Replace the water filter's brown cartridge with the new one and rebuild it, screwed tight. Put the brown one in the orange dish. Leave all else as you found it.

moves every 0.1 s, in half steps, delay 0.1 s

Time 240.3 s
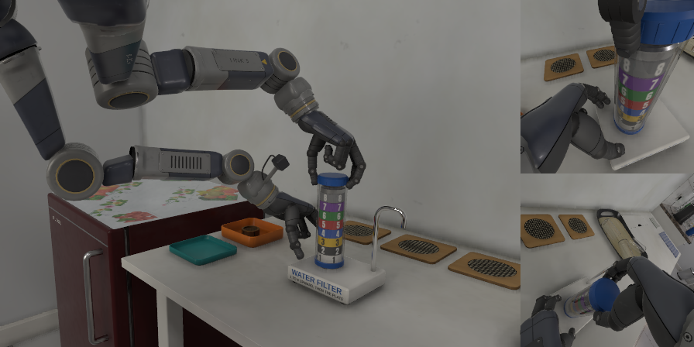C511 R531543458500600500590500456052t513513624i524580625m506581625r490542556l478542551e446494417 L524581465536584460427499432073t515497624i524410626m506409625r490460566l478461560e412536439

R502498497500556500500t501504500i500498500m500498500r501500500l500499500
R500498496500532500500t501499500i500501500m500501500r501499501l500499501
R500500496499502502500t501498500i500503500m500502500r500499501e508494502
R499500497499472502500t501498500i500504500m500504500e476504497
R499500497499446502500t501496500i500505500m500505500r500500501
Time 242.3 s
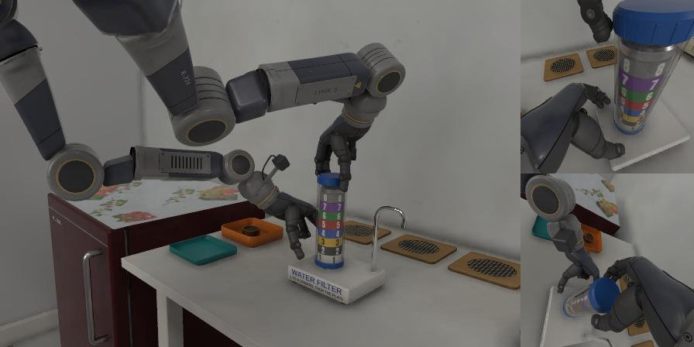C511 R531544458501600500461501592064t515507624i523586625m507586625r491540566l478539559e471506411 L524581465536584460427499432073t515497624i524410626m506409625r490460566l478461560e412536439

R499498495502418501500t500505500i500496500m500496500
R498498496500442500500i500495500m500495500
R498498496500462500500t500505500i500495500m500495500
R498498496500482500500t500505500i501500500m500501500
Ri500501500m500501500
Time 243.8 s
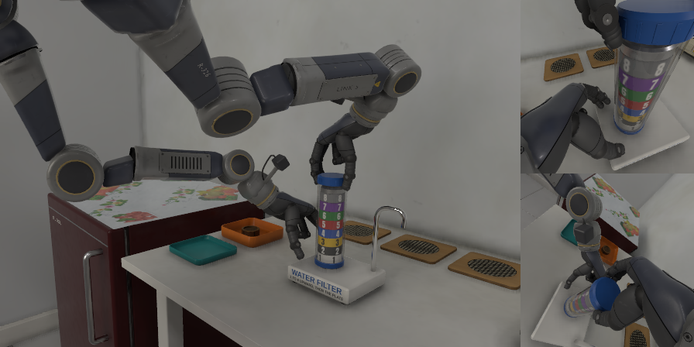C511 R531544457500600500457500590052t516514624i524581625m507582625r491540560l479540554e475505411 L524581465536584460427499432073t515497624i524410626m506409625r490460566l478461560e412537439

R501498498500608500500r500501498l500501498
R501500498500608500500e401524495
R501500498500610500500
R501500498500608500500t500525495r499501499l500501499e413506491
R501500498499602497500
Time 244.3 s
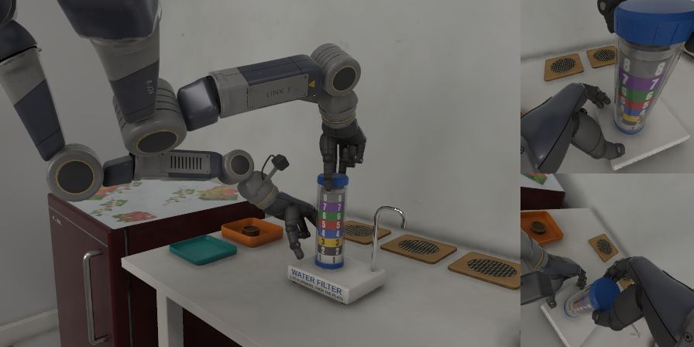C511 R531544457499600500555501583052t516514624i524581625m507581625r490541558l479541552e449510409 L523581465536584460427499432073t515497624i524410626m506409625r490460566l478461560e412537439

R501500498499598497500
R504500498501596498500r500501499
R504500498500594500500e483472513
R502500497500592500500
R502500497500596500500e524466526
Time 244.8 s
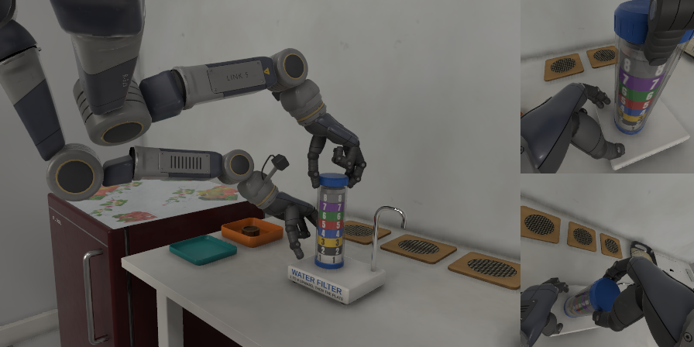C511 R531544458499600500600501509052t514513624i524580625m507580625r490542556l478542551e441505411 L523581465536584460427499432073t515497624i524410626m506409625r490460566l478461560e412537439

R502498497498598499500
R503498495498590499500
R503498495498578499500t502518497i499492499m500492498r500501499
R503496495498560499500t501506500i500498500m500498500r500501500
R501496494500536500500t501499500i500501500m500501500r500499500
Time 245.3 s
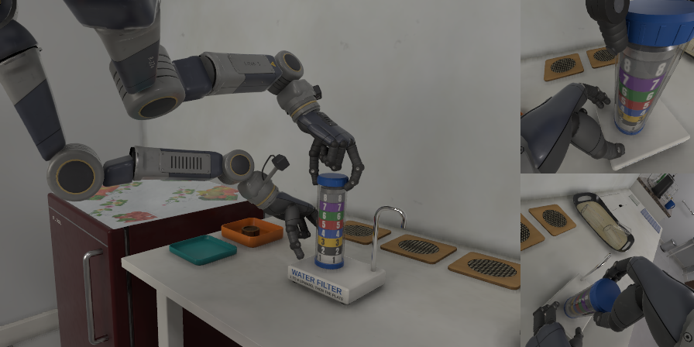C511 R531544458500600500578500438053t512512624i524579625m506580625r490543556l478542551e454496417 L524581465536584460427499432073t515497624i524410626m506409625r490460566l478461560e412537439

R501496494500504500500t501498500i500503500m500502500r500499500e505492503
R500498496500476500500t502498500i500504500m500504500e477508496
R499500495499448502500t502497500i500505500m500505500r500500501
R498500496499428502500i500504500r500499504l500499504
R498502496500414500500t501498500l500499503
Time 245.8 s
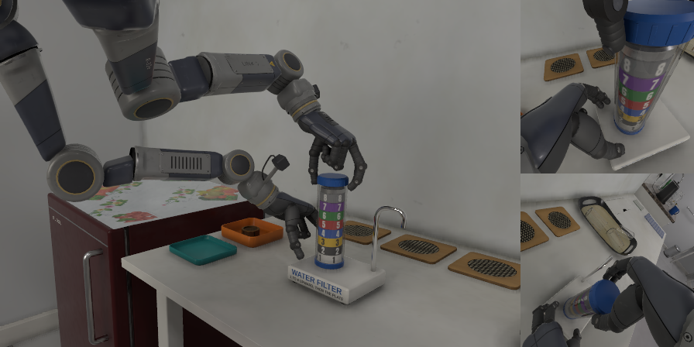C511 R531544457500600500590500457063t514507624i524584625m507585625r490542557l478542551e450498416 L524581465536584460427499432073t515497624i524410626m506409625r490460566l478461560e412537439

R498502496500406500500t501500500r500499507l501498506
R500498496500402500500l500499504e489556463
R502498497500400500500r500500504l500499504e525572457
R501500498500400500500r500500502l500500502
R498500499500400500500r500500502
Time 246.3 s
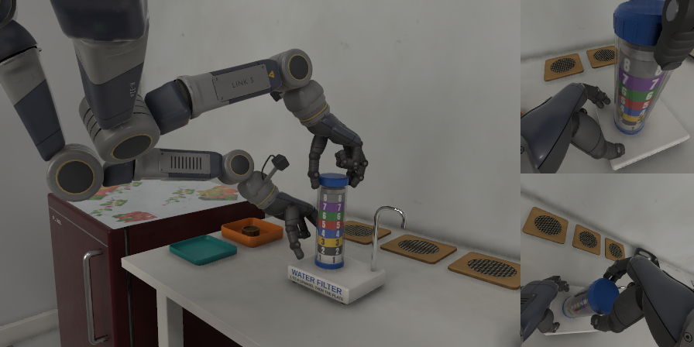C511 R531544457500600500585500552064t515507624i524586625m507586625r490540565l478539559e445514405 L524581465536584460427499432073t515497624i524410626m506409625r490460566l478461560e412537439

R497500498502398501500
R497498498501394503500
R499500497499390502500l500500501
R499500497500388500500t500501500
R498500496501390503500e602462511
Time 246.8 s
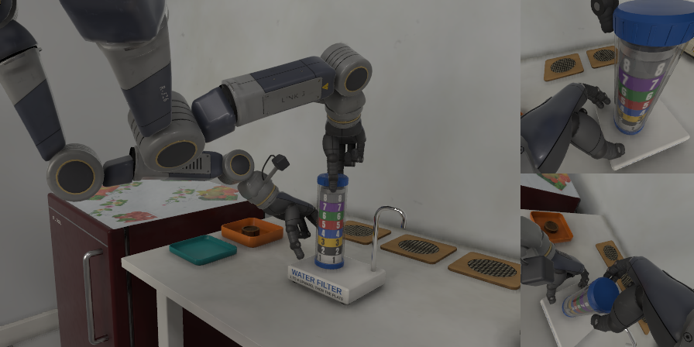C511 R531544457502600500501500600064t515507624i524586625m507586625r490540566l478539560e465514406 L524581465536584460427499432073t515497624i524410626m506409625r490460566l478461560e412537439

R497498498500390504500
R497496498501396503500
R499498495500410500500
R499498495500430500500t500506500i500494500m500495500
R498498496500452500500
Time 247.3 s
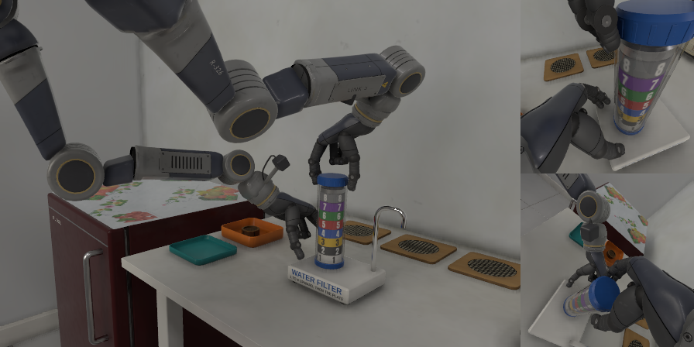C511 R531544457501600500427501568064t515507624i524586625m507586625r490540566l478539560e486504407 L524581465536584460427499432073t515497624i524410626m506409625r490460566l478461560e412536439

R498498496t500506500i500499500m500495500
R499498495500508500500t500505500m500501500
R499498495500538500500t500505500i500497500m500497499l501500499e470520508
R499498497500562500500t501513499i499491500m500492499r500500497l501500498
R498500499500582500500t502521497i499486499m499486497l501500497
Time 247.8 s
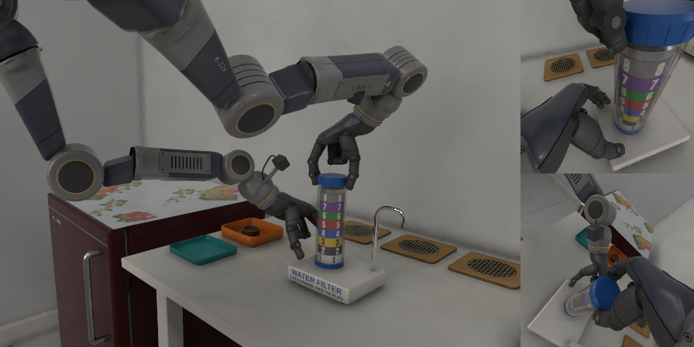C511 R531544457500600500434500576055t515514624i524584625m507584625r490540566l479539559e484505407 L524581465536584460427499432073t515497624i524410626m506409625r490460566l478461560e412537439

R498500499500598500500t502523496i499486499m499486497
R498500499500606500500t502524495i499486498m499486497r500500497l500500497e406540498
R499500497500608500500
R501500498500610500500t501525495r500500497l500500498e407526489
R501500498500610500500r500500497l500501498
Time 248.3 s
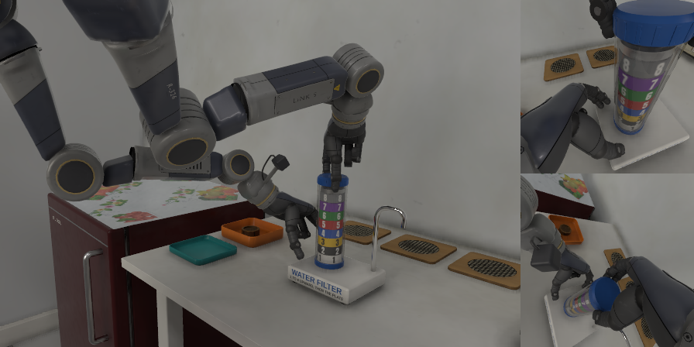C511 R531544457500600499527501596052t516514624i525581625m506581625r491540561l479540555e459515406 L523581465536584460427499432073t515497624i524410626m506409625r490460566l478461560e412537439

R501500498501606498500
R501500498501602498500i498488499m500488498r500501497l500501498e440492500
R501500498500602500500
R503500499500600500500l500501498
R503500499499600497500r499501498
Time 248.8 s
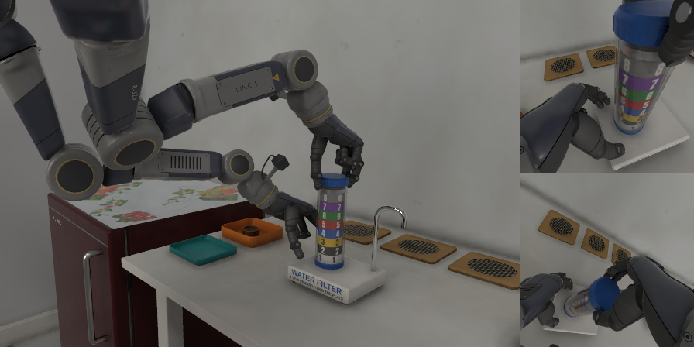C511 R531544457499600500595501531052t515513624i524580625m506580625r491541558l478541552e444513406 L523581465536584460427499432073t515497624i524410626m506409625r490460566l478461560e412536439

R503500499498602499500
R504500498500602500500
R505498496498594499500t504526495m500489497r500502499l500500499
R503498495498582499500t504520497i499492499m500492498r500501500
R503498495498562499500t501507500i500497500m500497500l501500500
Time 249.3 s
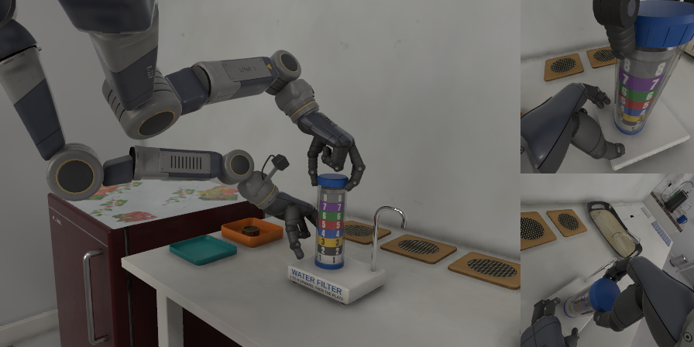C511 R531544458500600500585500447052t513513624i524580625m506580625r490543556l478542551e453502415 L524581465536584460427499432073t515497624i524410626m506409625r490460566l478461560e412536439

R503496495500540500500t500499500i500501500m500501500r500499500l500500501
R503496495500520500500t501498500i500502500m500502500r500499500
Rt501498500i500504500m500503500
R500498496t502497500i500505500m500505500
Rt502497500r500499504l501498502
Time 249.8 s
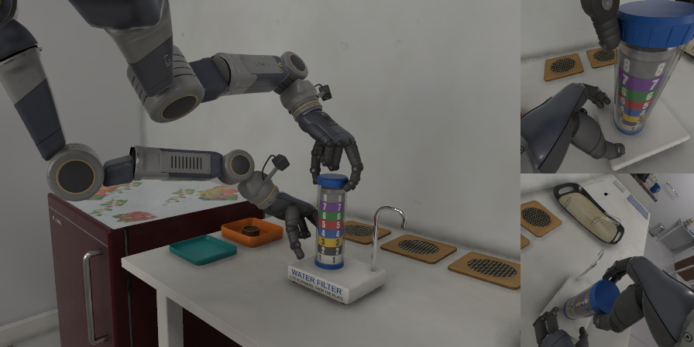C511 R531544457501600500573500432060t512508624i524583625m506583626r490542556l478542552e458498416 L524581465536584460427499432073t515497624i524410626m506409625r490460566l478461560e412536439

Rt503498500l501499503
R498500496500488500500r500499507l501498506e488502500
R497500498500472500500t501501500
R497500498500450500500r500500504l500499504
R498500499500428500500r500500502
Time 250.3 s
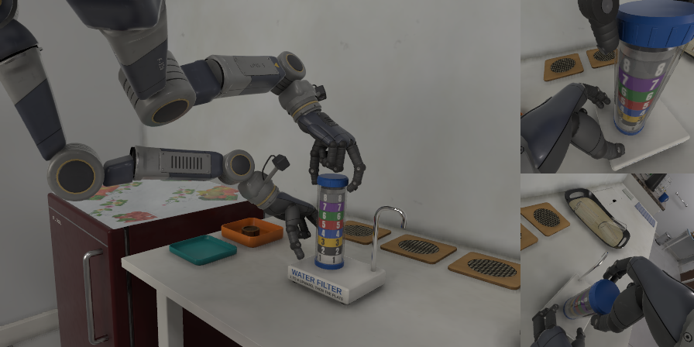C511 R531544457500600500586500449064t515507624i524586625m506586626r490540564l479539558e452502414 L524581465536584460427499432073t515497624i524410626m506409625r490460566l478461560e412536439

R499500497500412500500r500500502l500500502
R499500495500402500500
R499498497500398500500e487550462
R499498497500400500500
R499498497500400500500
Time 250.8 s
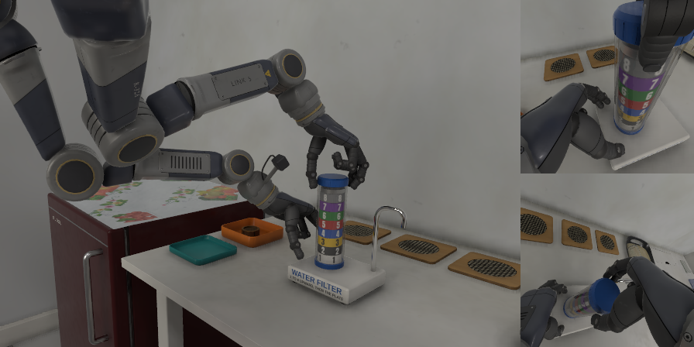C511 R531544457500600500593500536064t515507624i524586625m506586626r490540566l478539560e445515405 L523581465536584460427499432073t515497624i524410626m506409625r490460566l478461560e412537439

R499500497500400500500
R499500497500398500500
R498498499500394500500
R498498499501392503500e584482515
R498500499501390503500
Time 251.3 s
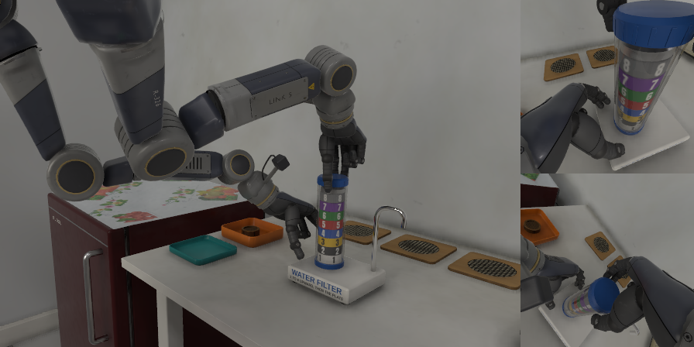C511 R531544457501600500522500598064t515507624i524586625m506586626r490540566l478539560e461517405 L524581465536584460427499432073t515497624i524410626m506409625r490460566l478461560e412536439

R499500497501390503500
R498498496499390502500e602452511
R498496496499396502500
R498496496502410501500
R499498495502430501500t500506500i500495500m500495500
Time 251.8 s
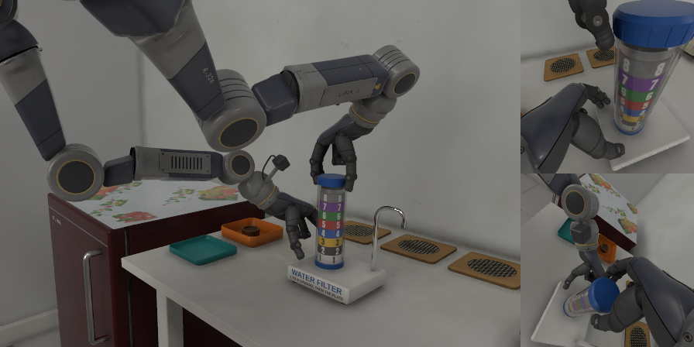C511 R531544458501600500432500573064t515507624i524586625m506586626r490540566l478539560e486505406 L524581465536584460427499432073t515497624i524410626m506409625r490460566l478461560e412537439

R498498496500452500500
R498498496500478500500t500506500i500495500m500495500
R498498496500506500500t500501500i499500500m500499499
R498498496500534500500t501518498i499491499m500491498r500500499l501500499
R499498497500556500500t503536491i498482497m500482495r500500497l501500497
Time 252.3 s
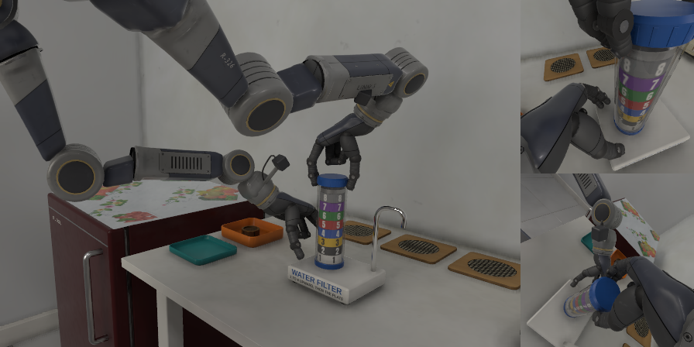C511 R531544457500600500424500565055t515513624i524583625m506583625r490540566l478539560e489504406 L524581465536584460427499432073t515497624i524410626m506409625r490460566l478461560e412537439

R498498499500574500500t505548484i498474495m500475493e437536505
R498498499500588500500t504544486i498476496m500476494r500500497
R498498499500596500500t503541487r500500497l501500497
R500498500500598500500t503535490i498481497m499481495e415536494
R500500500500598500500t502527494i498486498m499485497r500500497
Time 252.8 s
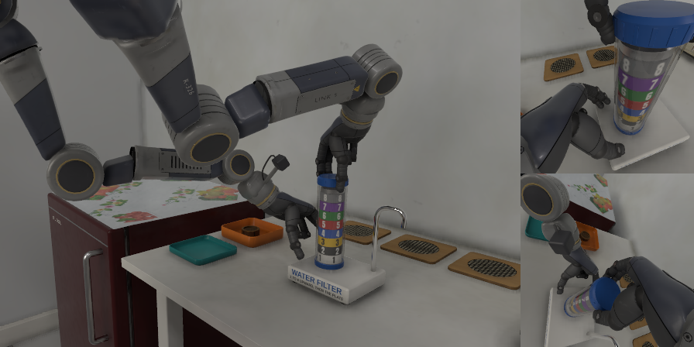C511 R531544457500600499496501600051t515515624i525581625m507581625r490540561l479539555e467515405 L523581465536584460427499432073t515497624i524410626m506409625r490460566l478461560e412536439

R501500498501598498500t502519497i498490499m499490498r500500497l500500498e420522490 L500500500
R501500498501598498500t503532492i498484498m499484496 L501504498
R501500498500598500500t504547483i497476495m499476492r500501498l500501498 L499508497
R501500498500598500500t504549482i497475495m499475492 L499508497
R501500498501598498500t504550481i497473494m499473492r499501499e458482508 L500510496
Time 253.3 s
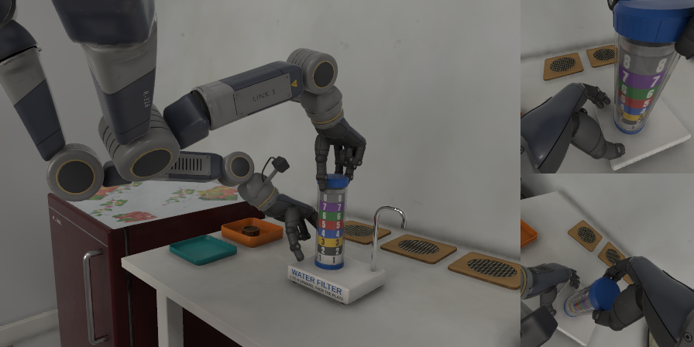C511 R530544457499600499578501563051t516514624i524580625m506581625r491541558l479540553e449518403 L524583465537584460427499432073t515497624i524410626m506409625r490460566l478461560e412537439

R501500498501598498500r499501499l500501499 L500510496499500502500
R503500499501600498500m500474492 L500510496
R504500498498598499500 L500512496
R502500497498594499500t505550480r500501499l500501499
R502498497499588497500
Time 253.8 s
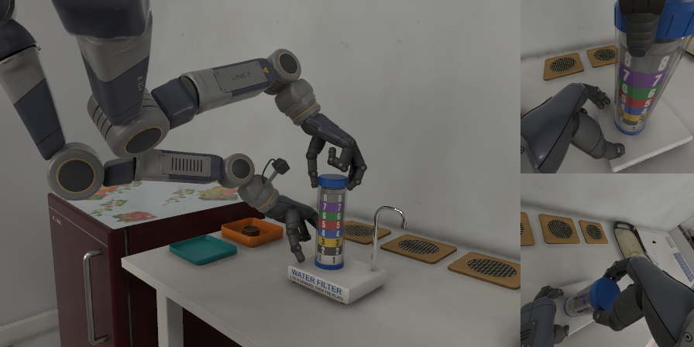C511 R530544458499600500597501476051t515514624i525580625m506580625r490542557l478541552e449508410 L524583465537584460427500432072t515497624i524410626m507411624r490460566l478461560e413536439

R503498495499576497500
R503498495501564498500 Lm498497502
R503498495501552498500 Lm498496502
R501498494498540499500t512550480m498473491r500501499 Lm498495502
R500498493500528500500
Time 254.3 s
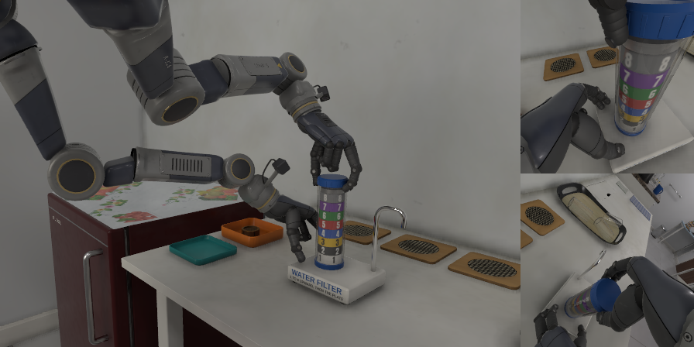C511 R531544458500600500573500431050t508515624i526578625m507581626r490542556l478542551e459499416 L524583465537584460427500432071t515497624i524410626m507412625r490460566l478461560e413536439

R500498493500516500500t515549481i495476494 Lm498494502
R500498493500508500500t514549482i495477495m499474492
Lm498493502
Rt515548482m499475492
Lm498492501
Rt509526495i498488498m499487497 L497512494
Rt499500500i500499500m500499500 Lm498491501
Rt500499500i500502500m500501500
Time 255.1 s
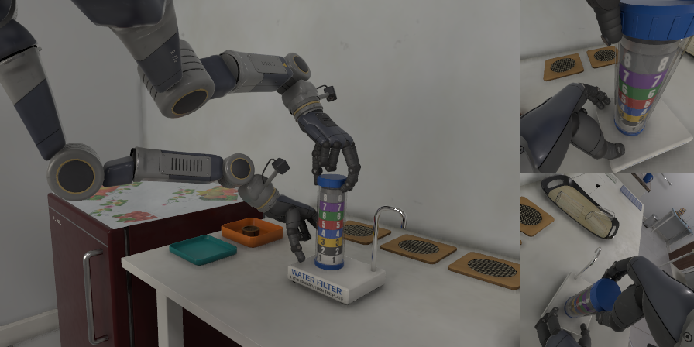C511 R531544458500600500566500425051t510514624i526579625m506581626r490543556l478542551e462496417 L524583465537584460427500432072t515497624i524410626m506411625r490460566l478461560e412536439

Rt500498500i499503500m500503500
Rt500498500i499504500m500504500
Rt501493499i499508500m500508500r500499502l500499501
Rt504491500i499509500m500508500r500498506l501497503
Rt505495500i499504500m500504500r500499504l500499504
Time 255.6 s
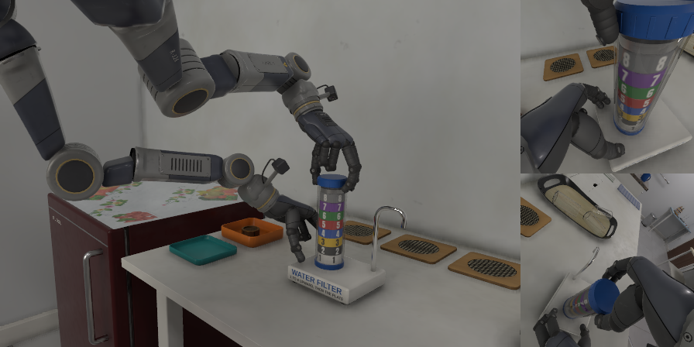C511 R531544457500600500565500424061t510508624i525584626m506585626r490543556l478542551e463496417 L524583465537584460427500432073t515497624i524410626m506409625r490460566l478461560e413536439

Rt504500501m500499500r500497504l500499503
Rt502503501r500499505l500501504
Rl501499505
Rt500502500
R501496498500498500500t500501500r500500502
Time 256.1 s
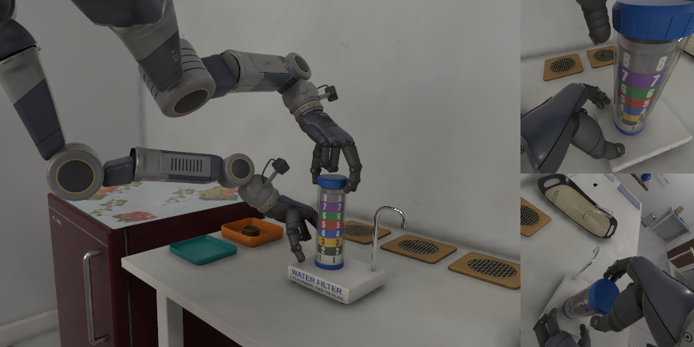C511 R531544457500600500565500424068t515505625i524588626m506588626r490540564l478540557e463496417 L524583465537584460427500432073t515497624i524410626m506409625r490460566l478461560e413536439

R501490498500494500500
R501480498500490500500r500500501e485496503 L498508496
R501468498500482500500 L495502497m499493501
R507460492500474500500 L490492501
R512456484500470500500 L481478505m499496500
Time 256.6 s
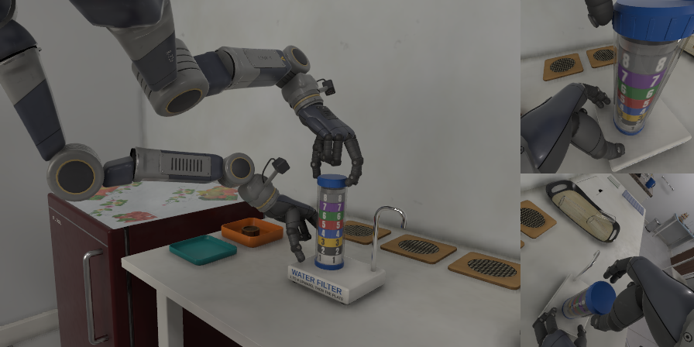C511 R531539457500600500573500432067t515506625i524588626m506588626r490540566l479539559e458497417 L524582465537584460427499432075t515497624i524410626m506405626r490460566l478461560e412537439

R518454473500468500500 L467460513m500502500
R524456463500466500500 L451448520m501506499
R526462460500466500500 L443446522m501506499
R524466463501470498500e490506497 L443450522
R520474470499478497500 L455460518
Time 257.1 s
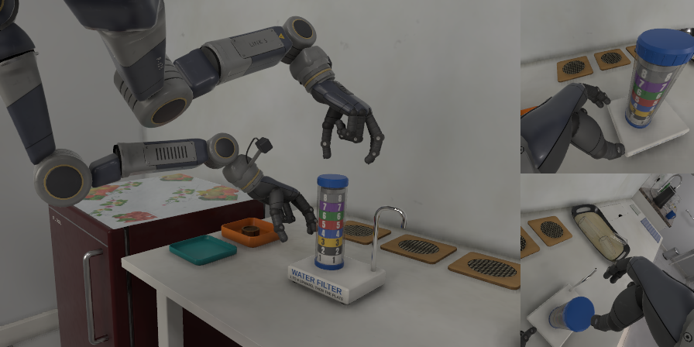C511 R538527449500600500590500457067t515506625i524588626m506588626r490540566l479539559e453500415 L512571470536584460427499432073t515497624i524410626m506409625r490460566l478461560e404540437

R514484480498484499500 L470474512
R507492488 L483486506
R503496495500498500500
hold
hold
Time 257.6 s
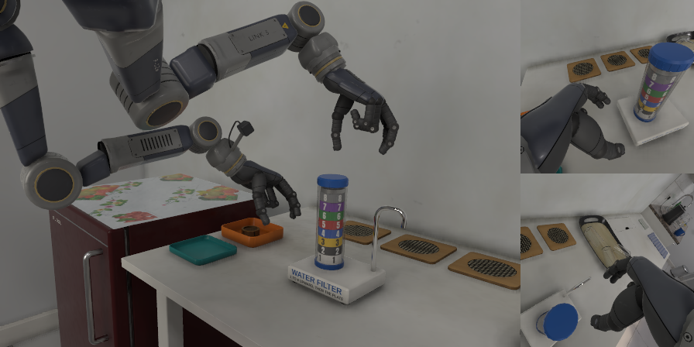C511 R540524446500600500594500467067t515506625i524588626m506588626r490540566l479539559e453501415 L506566472536584459427498432073t515497624i524410626m506409625r490460566l478461560e402540437

hold
hold
hold
L501498498
hold
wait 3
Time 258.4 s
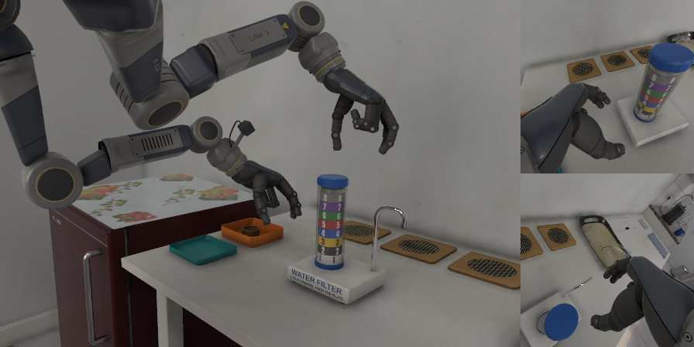C511 R540524446500600500594500466067t515506625i524588626m506588626r490540566l479539559e453501415 L506566472536584459427498432073t515497624i524410626m506409625r490460566l478461560e402540437

hold
hold
hold
hold
hold
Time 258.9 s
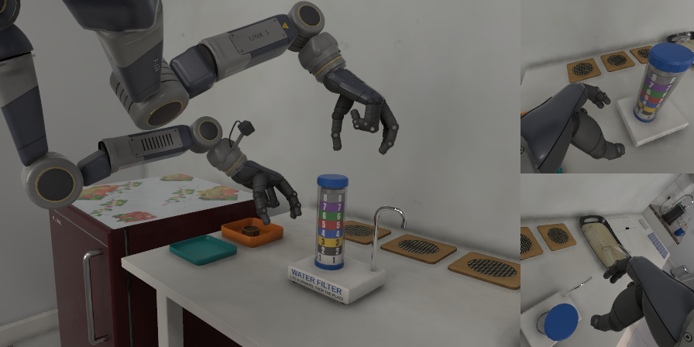C511 R540524446500600500594500466067t515506625i524588626m506588626r490540566l479539559e453501415 L506566472536584459427498432073t515497624i524410626m506409625r490460566l478461560e402540437

done
